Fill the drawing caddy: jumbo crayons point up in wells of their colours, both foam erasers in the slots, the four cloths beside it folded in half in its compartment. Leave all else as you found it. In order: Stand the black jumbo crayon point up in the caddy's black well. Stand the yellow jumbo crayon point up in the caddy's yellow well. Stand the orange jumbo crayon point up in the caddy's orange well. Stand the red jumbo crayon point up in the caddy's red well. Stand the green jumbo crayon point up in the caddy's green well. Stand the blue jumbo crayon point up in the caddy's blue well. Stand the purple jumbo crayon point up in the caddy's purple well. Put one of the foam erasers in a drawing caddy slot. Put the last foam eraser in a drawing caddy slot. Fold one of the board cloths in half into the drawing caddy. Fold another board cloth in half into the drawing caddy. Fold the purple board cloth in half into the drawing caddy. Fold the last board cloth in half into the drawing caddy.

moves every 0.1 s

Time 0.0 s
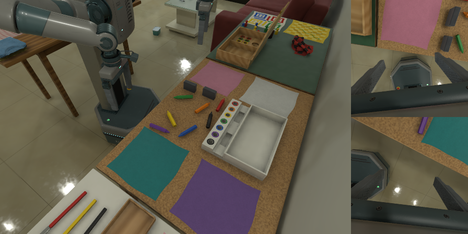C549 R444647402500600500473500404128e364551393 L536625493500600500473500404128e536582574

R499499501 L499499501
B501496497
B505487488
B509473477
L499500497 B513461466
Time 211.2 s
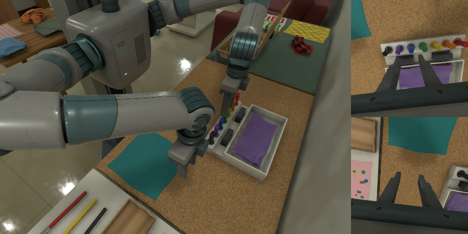C549 R508641317500600500555500584045e430554295 L548641378501600500555500583045e571557459

R469500498500523501500e473512491 L467500498500524501500
R471501499500524501500 L468502498500524501500
R472502501500524501500 L469502497500523500500
R473502503500523500500 L469503498500523500500
R473502505500523500500e478510495 L469503498500523500500
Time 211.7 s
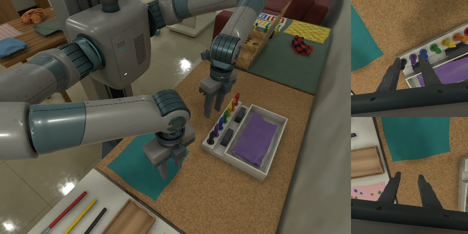C549 R496642317500600500580500560045e418558292 L535642376500600500580500560045e569558453

R474503505500523500500e478515494 L469503498500523500500
R474503505500523500500 L469503497500523500500
R475504505500523500500 L469504498500524500500
R474503505500523501500 L469504498500524501500
R474503505500523501500 L469504498500523501500
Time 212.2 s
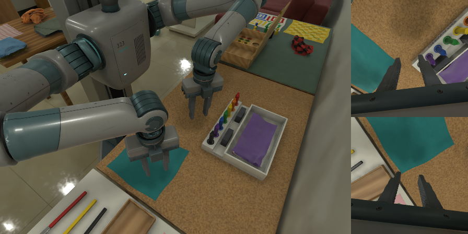C549 R485644318500600500596500529045e407562290 L522644374500600500596500528045e566560445

R475503505500523501500e478512497 L470504498500523501500
R475504505500523500500e479517497 L470504498500523500500
R474504505500523500500e477518497 L470504498499523500500
R474504505500524500500 L469504497499523500500
R474504506500524500500 L469504497500523500500
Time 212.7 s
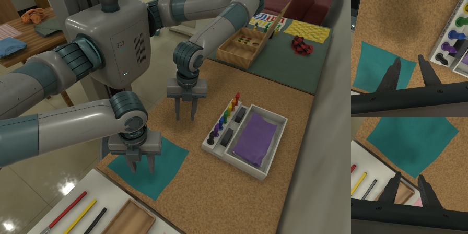C549 R474646319500600500600500494045e397568289 L509646373500600500600500494045e563562438

R475507507500523500500 L468507496500524500500
R476511508500523501500 L468511495500524500500e486509476
R477518510500523501500 L466519493500523501500
R479524512500523501500e487522498 L465525491500523501500
R481530513500522500500e489524498 L465531489500521500500
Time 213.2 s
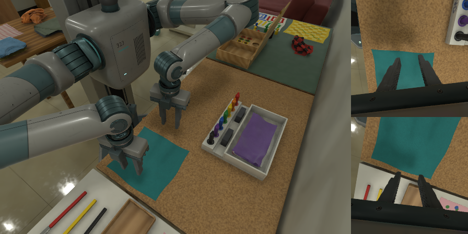C549 R465653323500600500592500461045e388575289 L495653369500600501592500460045e556566426

R484532513500519500503e491522497 L468533488499519500503
R488530510500514500500e496515498 L475531491499514500500
R492526508500509500500 L485525495499509500500
R497517505 L494516499
hold
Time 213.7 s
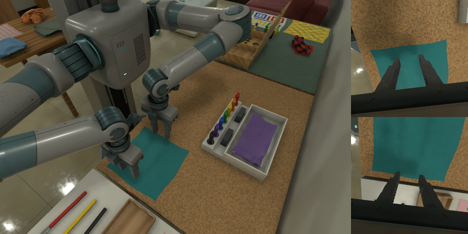C549 R461665326500600500584500446048e387582288 L487665366500600500584500446048e551575417

L499502501
hold
hold
hold
L500499501
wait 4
R501499502 L501499502
hold
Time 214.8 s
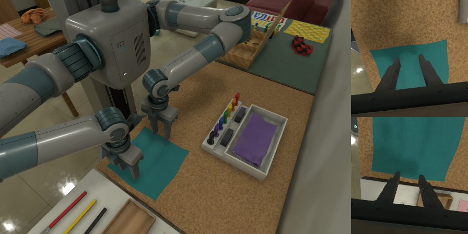C549 R461665326500600500584500446048e387582288 L487665366500600500584500446048e551575417

hold
hold
hold
R500511501e501510498 L500512501
R500523501e503516497 L500524501
R500531501 L500531501
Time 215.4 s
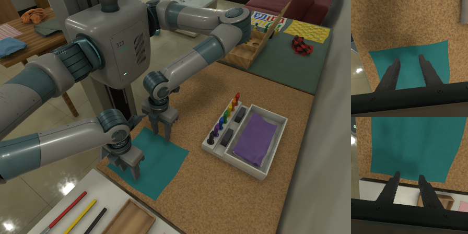C549 R461668326500600500584500446048e388584288 L487668366500600500584500446048e551577417

R500529501 L500529500
R499522502 L500523501
R499516502 L499516502
R500510501e501510499 L499511502
R500507501e499509499 L499507501
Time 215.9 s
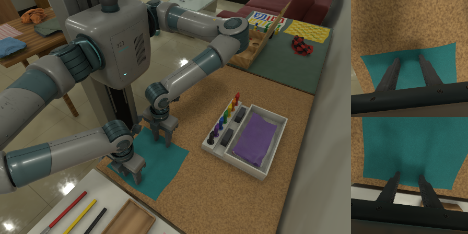C549 R461678326500600500584500446048e390589287 L487678366500600500584500446048e551584415

Re500508500
L500501501
R500501501500500500496 L500501501500500500496
hold
R500501501 L500501501500500500497
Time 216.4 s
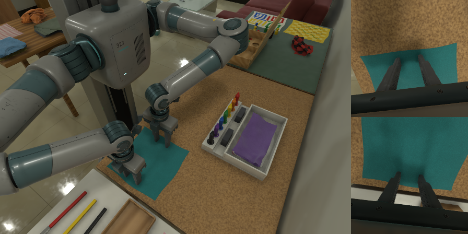C549 R461679326500600500584500446044e390590287 L487679366500600500584500446045e551584415

hold
R500501501500500500495 L500501501500500500497
hold
hold
hold
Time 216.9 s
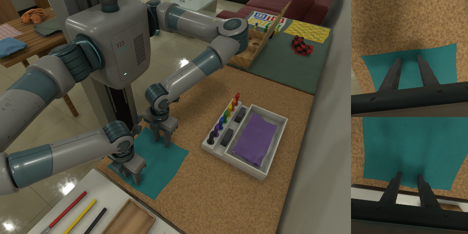C549 R461679326500600500584500446040e390590287 L487679366500600500584500446040e551584415

R500502501500500500495 L500501501500500500495
hold
R500502501500500500497 L500502501500500500497
hold
R499502501500500500496 L500502501500500500497
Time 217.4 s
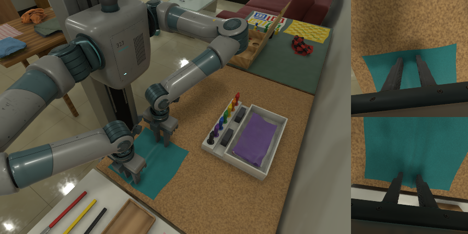C549 R461679326499600500584500446031e390590287 L487679366500600500584500446031e551584415

hold
hold
hold
R500502501500500500495 L500502501500500500495
hold
L500502501500500500497
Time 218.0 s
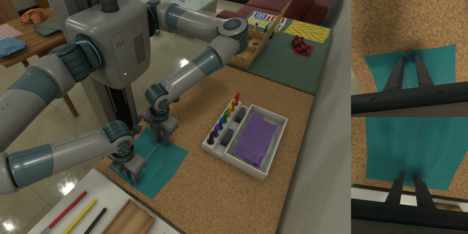C549 R461679326499600500584500446027e390590287 L487679366500600501584500446025e551584415

hold
R500502501500500499494 L500502501500500500496
hold
hold
hold
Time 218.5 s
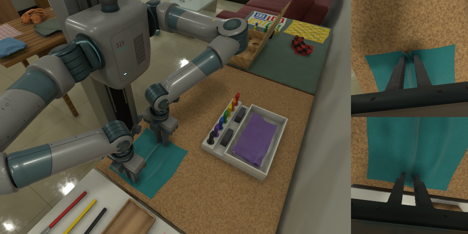C549 R461679326500600500584500446022e389590287 L487679366500600501584500446022e551584415

R500502500500500500495 L500502501499500500495
hold
L501502501500500500497
hold
R500502500500501500492 L501502501500500500494
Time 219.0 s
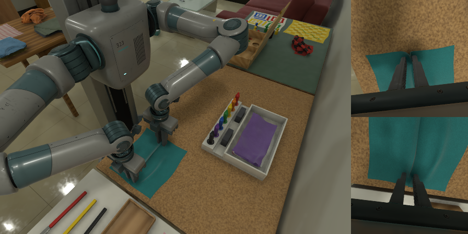C549 R461679326500600500584500446011e389590287 L487679366500600501584501446010e551585415

hold
R500502500500500500496 L501502501499500500496
hold
R500502500499500500497
hold
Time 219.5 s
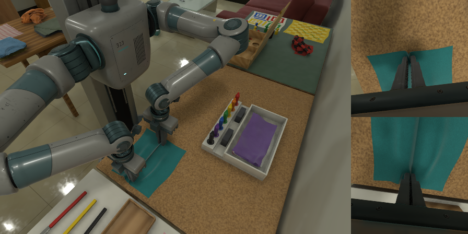C549 R461679326500600500584500446003e389590287 L487679366499600500584501446008e551585415

L501502501500500499497
R500501500 L501501501
R500500500 L501500501500500499497
hold
L501500501
hold
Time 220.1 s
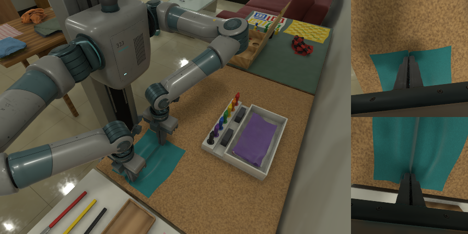C549 R461679326500600500584500446003e390590287 L487678366500600500584500446003e551584415

L501500501500500500497
hold
hold
R500489501 L501488501
R500478501 L501474501
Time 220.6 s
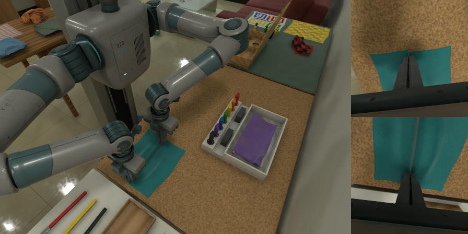C549 R461678326500600500584500446003e389590287 L487678366500600500584500446003e551584415

R499462501 L500458502
R499452501500500500500 L500450502
R501446500e493482503 L501445501
R504445499e499478503 L504444500
R508445498 L509445499
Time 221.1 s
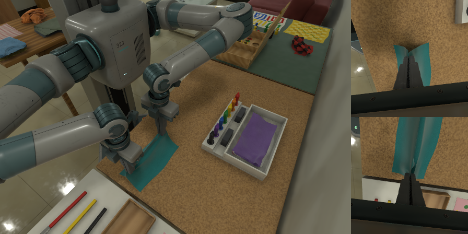C549 R462659326501600500584499446003e386584288 L487658366500600500584500446003e551572419

R513446497 L513446498
R518447496 L519448496e502471515
R522449494 L522449494e502473515
R525450493 L526451494
R528452493 L529452494
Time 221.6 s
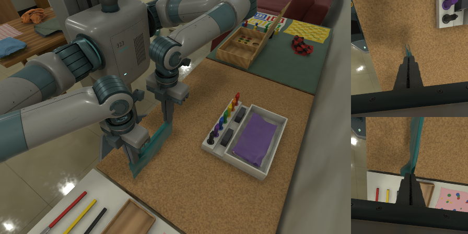C549 R469637324500600500584500446003e393573289 L495636363499600500584500446003e553560426

R533456495 L534457495
R539462497e537472503 L539462497
R545471500e544473504 L545471501
R550480504e549476505 L550479505
R553488507e552481506 L553488508
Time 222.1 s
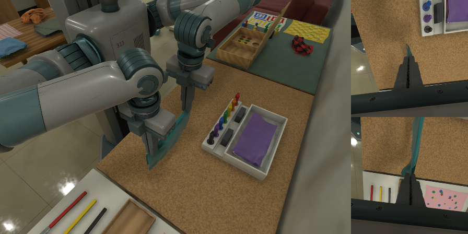C549 R486622322499600501584501446003e409562290 L512621362499600500584501446003e558555435

R554493509 L555494509
R555496509 L555497510
R555498510 L555497510
R555498510 L555497510
R554499510 L555497511
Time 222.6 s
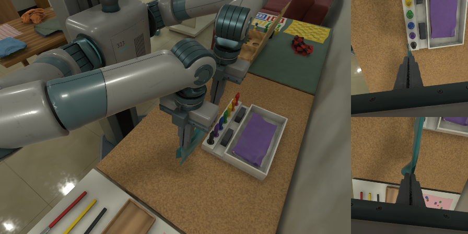C549 R510620326499600500584501446003e432556294 L536619365499600500584501446003e566558445

R555498509 L555497510500501499500
R555498509 L555498511
R555498510 L555498510
R555499510 L555498511
R554501512e551500525 L555500512
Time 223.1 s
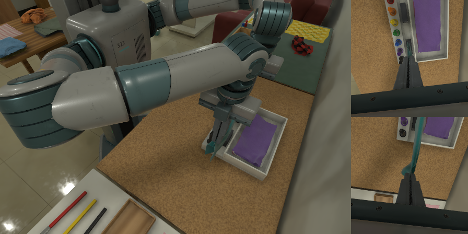C549 R533619330499600501584501446003e453555302 L559618369499600500584501445003e571562453

R554504513 L554503514
R552509516 L552507518
R550514519 L550512521
R547519523 L547517524e511513519
R544522524 L544521525e511514519
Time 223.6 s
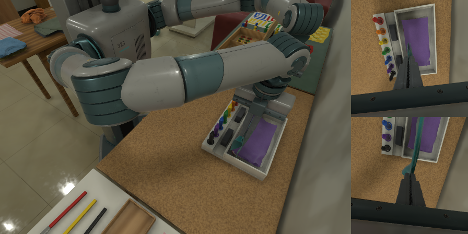C549 R556623337499600501584501446003e474557314 L581622377499600500584501445003e575566461

R539523524 L540521525
R535522522 L535520523
R528518518 L528517519
R521514513 L521512515
R511508507 L512507509
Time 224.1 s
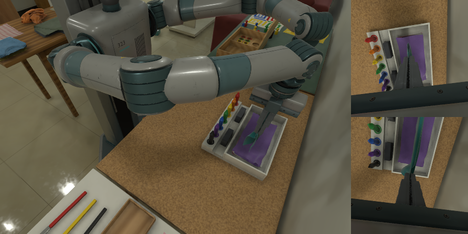C549 R570631347499600500584501446003e488562324 L596631386499600500584500445003e579572469

R504504503
hold
R499500499500501500500
hold
hold
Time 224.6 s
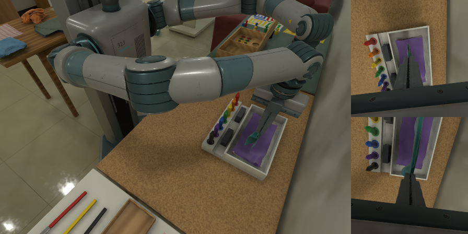C549 R572633347500600500584500445003e489563325 L598632387500600500584500445003e579572470

R498499500
hold
hold
hold
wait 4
R498500501 L498499501
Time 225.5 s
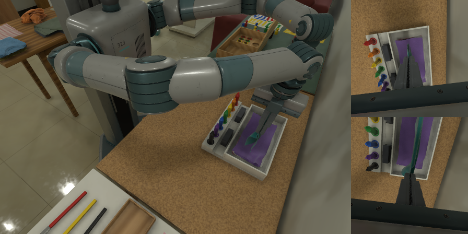C549 R572633347500600500584500445003e489563325 L598632387500600500584500445003e579572470

R492507505 L492503505
R486515509 L486506510
R482519511 L483510512
R482519511 L483511512
R484516510 L484512511
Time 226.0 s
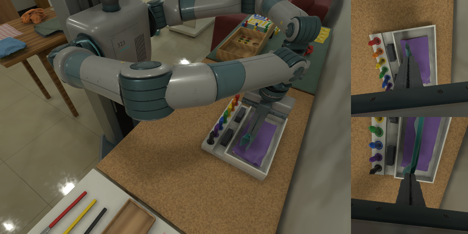C549 R566639351500600500584500445003e487565322 L592635390500600500584500445003e580573474

R486515509 L486512510
R488513507 L488512508501500501500
R489513506501500501500 L490512507
R490512505501500502500 L491511506501500502500
R491511504 L491510506
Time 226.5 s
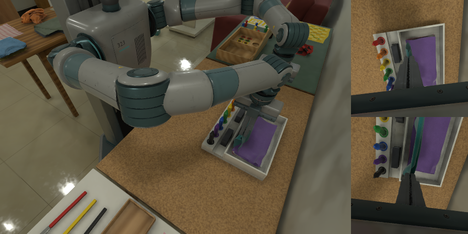C549 R562645354499600501584502445003e485567320 L588641393499600500584501445003e581576478

R492510504 L492509505502500502500
R493509503501500501500 L493508505
R495508502501500502500 L495508503
R497508500 L498508501501500501500
R501508498501500502500 L503509499501500501500
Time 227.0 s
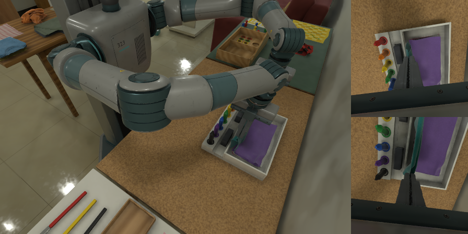C549 R560649355497600502584504445003e485569319 L586644394497600502584504445003e582578478

R505508495 L507509496501500502500
R509509493 L511510493
R512509491500500501500 L513511491501500501500
R513510490500500502500 L515513490502500501500
R514511490 L516514490
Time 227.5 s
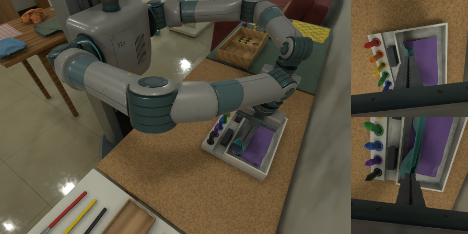C549 R565653352494600504584507445003e488573321 L591650391494600503583507445003e582582474

R514513489501500501500 L517516490501500501500
R515513489501500501500 L517517489
R514514489 L516518490501500501500
R514515490500500501500 L515518490
R514515490500500501500 L515518490
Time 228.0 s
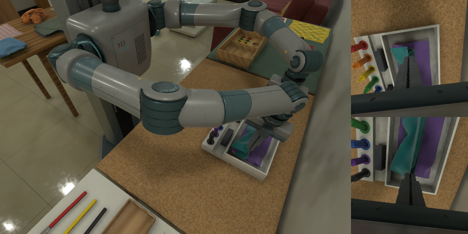C549 R572660348492600505583509446003e493579325 L599657386492600505583510445003e581587466

R513515490 L515518490501500500500
R513515491501500501500 L515518491501500501500
R511515492501500502500 L514517491501500501500
R510514492 L512516492501500501500
R509512493500500502500 L510516493502500501500
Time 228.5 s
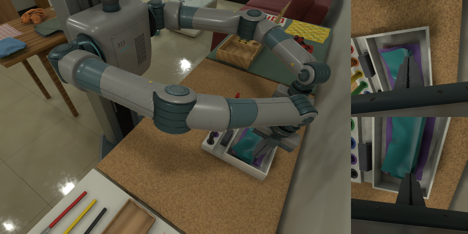C549 R577666344490599507583513446003e499586331 L605665382489599506583512445003e579592458

R507511494 L508513495
R505510495500500501500 L506512496
R504509496 L505511497501500500500
R503508498 L503509498
R501505498500500500500 L502506499
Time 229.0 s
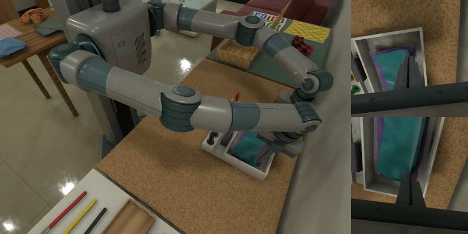C549 R580671342488599508583514446003e503591336 L608670380488599508583514446003e576596451

R499502499 L500502500500500500500
L499500501
hold
hold
R500500499
R501500499
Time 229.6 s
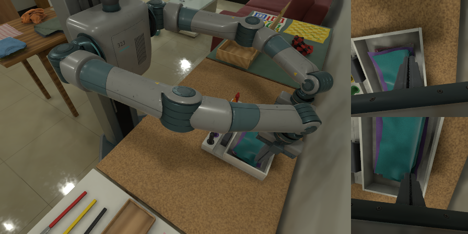C549 R581671342489599508583514446003e503592336 L608671380488599507583514445003e576596451

R502501498
R502500498
R501500498
R500500498
hold
